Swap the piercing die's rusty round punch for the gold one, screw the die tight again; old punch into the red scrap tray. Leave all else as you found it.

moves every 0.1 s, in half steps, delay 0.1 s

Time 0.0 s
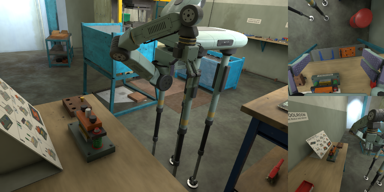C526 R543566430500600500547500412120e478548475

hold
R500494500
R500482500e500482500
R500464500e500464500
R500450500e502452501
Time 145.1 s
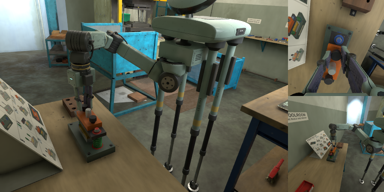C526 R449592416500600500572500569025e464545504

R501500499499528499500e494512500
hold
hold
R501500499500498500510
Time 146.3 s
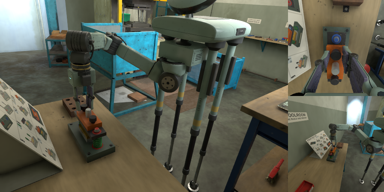C526 R449592416500600500573500569033e462550503

R500500500500378500500e490524496
R500502500500380500500e496510499
R500500500500380500500e501494501
R500500500500380500500e500500500
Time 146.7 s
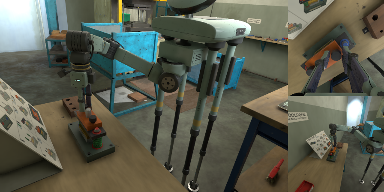C526 R449592416500600500493500600033e459555502

R499500501500380500500e503494500
R500500500500380500500e500502500
R500500500500380500500e501496501
R500500500500378500500e499502499
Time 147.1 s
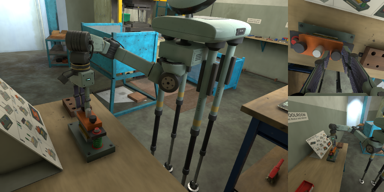C526 R449592416500600500419500559033e460555502

R500500500500378500500e499502499
R500500500500376500500e499502499
R500500500500378500500e500500500
R500500500500380500500e501498501
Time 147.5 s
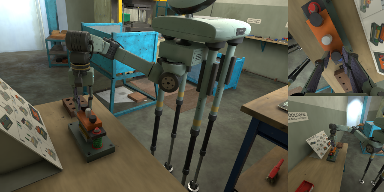C526 R449592416500600500403500475033e459555502

R499500501500380500500e501498501
R496500501500378500500e501498501
R489500500500380500500e500498497
R486500497500380500500e499500496
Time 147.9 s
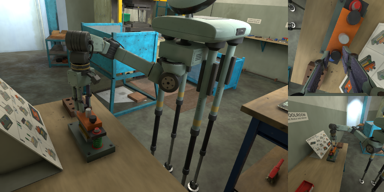C526 R449592416500600500457500410033e460555502

R497500497500380500500e496508496
R510500499500378500500e500500500
R513500502500380500500e499504501
R508500503500388500486e499506501
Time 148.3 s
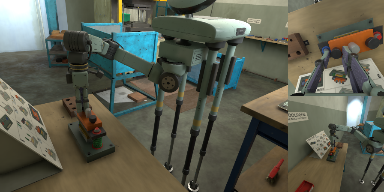C526 R448592415500600500542500409033e459555502

R503500500500426500500e499504501
R500500500
hold
hold
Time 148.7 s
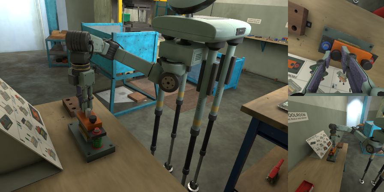C526 R449592416500600500583500444026e459556502

R500500500500500500500
R501500499500508500500
R501500499500548500504
R501500499500594500500
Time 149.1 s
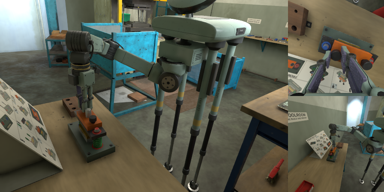C526 R449592416500600500582500442025e459556502

R500500500500618500500
R500500500500620500500e523454509
R500500500500622500500e518464507
R500500500500620500500e507486501
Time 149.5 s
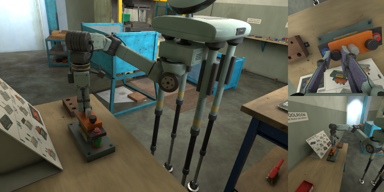C526 R449592416500600500519500402025e462548503

R500500500500622500500e499504499
R500500500500622500500e501498499
R500500500500620500500e500500500
R500500500500620500500e503494500
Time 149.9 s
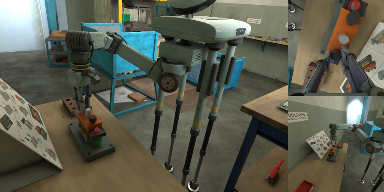C526 R449592416500600500437500422025e463547504

R500500500500622500500e497504497
R500500500500620500500e499502499
R500500500500622500500e497504500
R500500500500622500500e503494500
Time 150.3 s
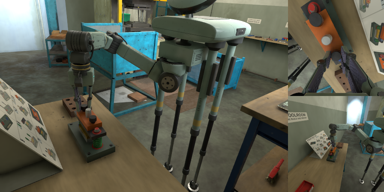C526 R449592416500600500400500497025e463547504

R500500500500620500500e501498499
R500500500500622500500e499504499
R500500500500624500500e500500500
R500500500500620500500e500498500
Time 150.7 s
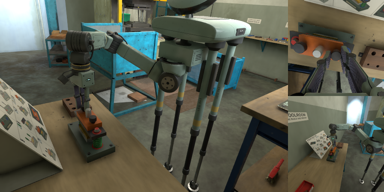C526 R449592416500600500434500576025e463547504

R500500500500620500500e503494500
R500500500500622500500e497504500
R500500500500622500500e500500500
R500500500500624500500e497504500
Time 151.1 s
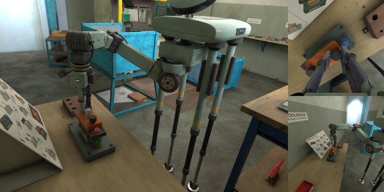C526 R449592416500600500515500599025e463547503

R500500500500622500500
R500500500500612500500e508484503
R500500500500574500500
hold
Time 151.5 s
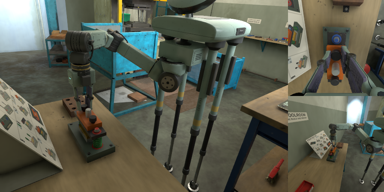C526 R449592416500600500585500553025e464545504

hold
R500500500500500500500
R500500500500500500510
R500500500500500500507
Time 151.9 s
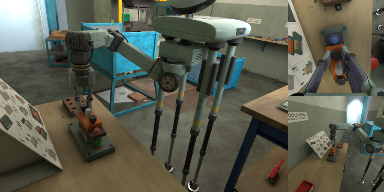C526 R449592416500600500591500542025e465544504

hold
hold
R500500500500492500500
R500500500500452500500e487526498
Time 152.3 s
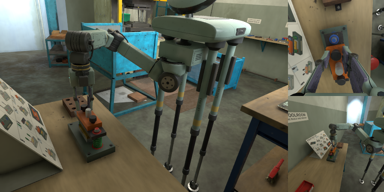C526 R449592416500600500591500542032e465544504

R501500499500408500500
R500500500500382500500
R500500500500380500500
R501500501500378500500
